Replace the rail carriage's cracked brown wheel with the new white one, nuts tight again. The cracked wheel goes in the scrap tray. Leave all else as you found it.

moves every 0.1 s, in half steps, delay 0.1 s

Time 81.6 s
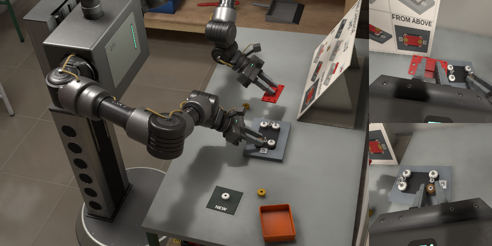C543 R530805554579562499499500400022e462734496 L546787594573558464456500410023e519703659

R500458497
R501454475501504501500
R503458444500510503500
R505472410500514503500
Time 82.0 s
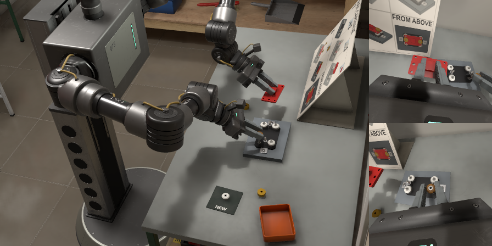C543 R530796551578562498497500400022e460727494 L546787595573558464456500410023e519703659

R508492389500516503500
R508502377501518501500e447498440
R508502374500520500500
R507500379500520500500
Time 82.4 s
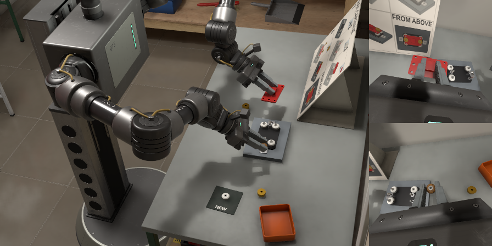C543 R532794529576564489486500401022e449726483 L546787594573558464456500410023e519703659

R508502380500518500500
R508502377500518500500
R507502376500520500500
R507500379499520499500e466502474
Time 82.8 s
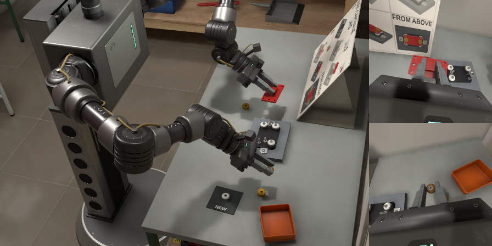C543 R534794504574564479473500404022e440728475 L546787594573558464456500410023e519703659

R508500380499520499500e467500481
R508502383497518497500e471504483
R507508391497516497500
R504526427499512499500
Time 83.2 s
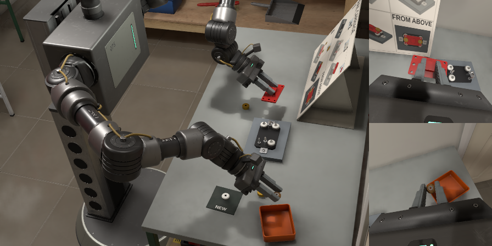C543 R536795480571563469460500408022e434729471 L546787594573558464456500410023e519703659

R500540467
R499532493
hold
hold
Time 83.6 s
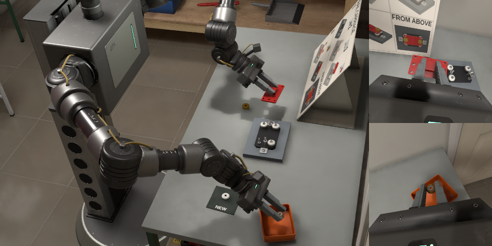C543 R536801473570562466457500410022e434732471 L546787594573558464456500410023e519703659

hold
R499500501
hold
hold
R504518502
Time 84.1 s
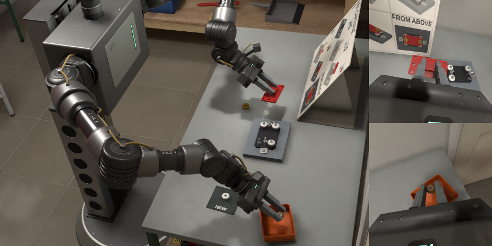C543 R536801473570562466457500410022e434732471 L546787594573558464456500410023e519703659

R506536500
R506544500
R503536500
R500534500
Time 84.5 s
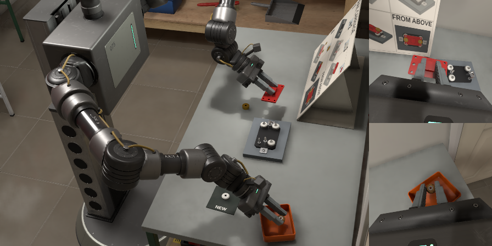C543 R537808473570563466457500410022e435737472 L546787594573558464456500410023e519703659

R499530501
R499520501
R500506500501500499510
R500500500501500499508
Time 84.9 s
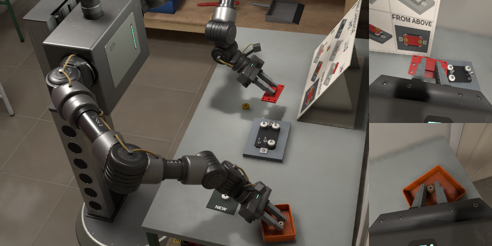C543 R537813473570562466457500410022e436739472 L546787594573558464456500410023e519703659

R500500500500500500500
hold
hold
hold
R500474500
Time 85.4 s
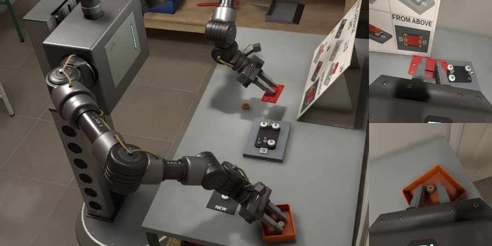C543 R537813473571562466457500410030e436739472 L546787594573558464456500410023e519703659

R496450501500500500513e493466493
R484428512
R467428527
R448436544
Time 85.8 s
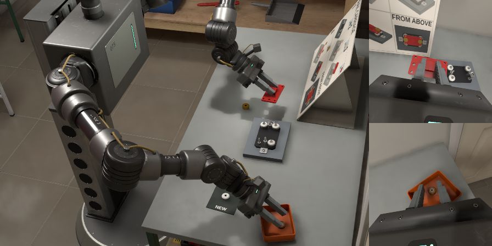C543 R535803475571562466457500410043e433732470 L546787594573558464456500410023e519703659

R429452556
R419470565
R416484568e488478495
R415502570e503486503
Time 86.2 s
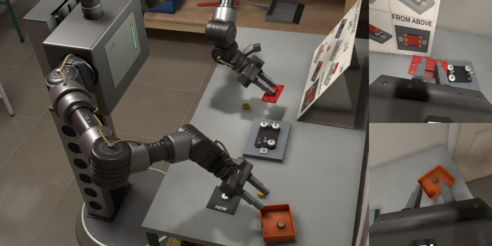C543 R521794486571562467457500410043e427727468 L546787594573558464456500410023e519703659

R417518569e519494510
R423538564e532508517
R432550556e545514524
R445548544e551514527
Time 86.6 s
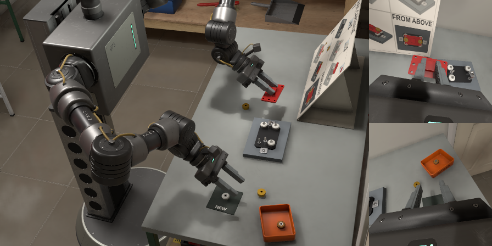C543 R504798499571562467457500410043e432728470 L546787594573558464456500410023e519703659

R461538532500500500500e549504528
R481520517e533496522
hold
hold
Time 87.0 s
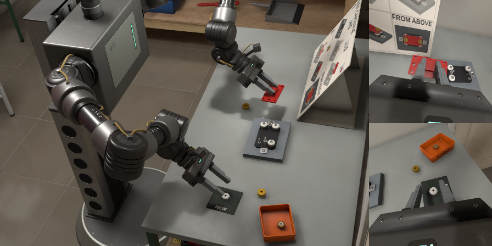C543 R498804504571562467457501410043e439728474 L546787594573558464456500410023e519703659

hold
hold
hold
hold
R503520497
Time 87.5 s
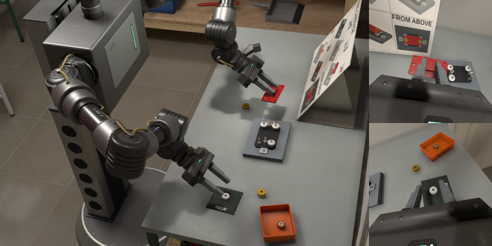C543 R498804504571562466457500410043e439728474 L546787594573558464456500410023e519703659

R506540492
R505546490
R502534493
R500516500
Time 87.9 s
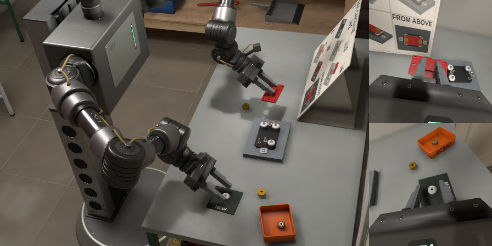C543 R499811503570562466457500410043e433736471 L546787594573558464456500410023e519703659

hold
R500500503500500500500
hold
hold
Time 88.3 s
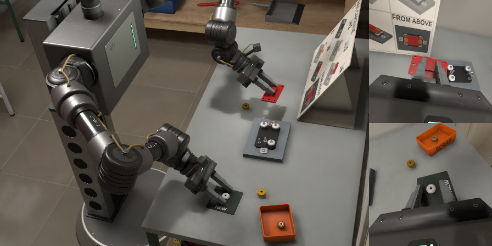C543 R499813503571562466457500410043e433737470 L546787594573558464456500410023e519703659

R499500499500500500475
hold
R499498501
hold
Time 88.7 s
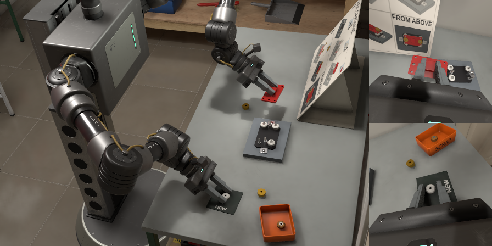C543 R499813503571562466457500410023e433737470 L546787594573558464456500410023e519703659

hold
R500500500500500500495
hold
hold
R500474500
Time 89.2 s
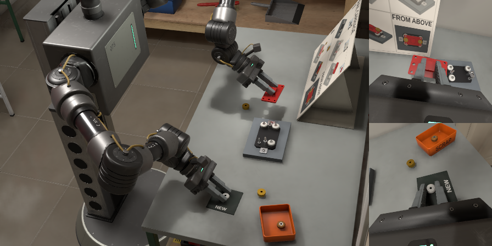C543 R499813503571562466457500410023e433737470 L546787594573558464456500410023e519703659

R503448503e530448519
R512426516500498500500e552422531
R522424534499494501500e561404547
R538442560499490501500e570422560
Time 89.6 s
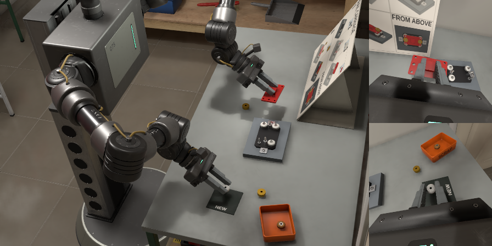C543 R501801506571562468459501409023e440724475 L546787594573558464456500410023e519703659

R551468581500486503500e572452565
R560488594500484503500e570482566
R563494597500482500500e563498562
R560496600500480500500e552502555
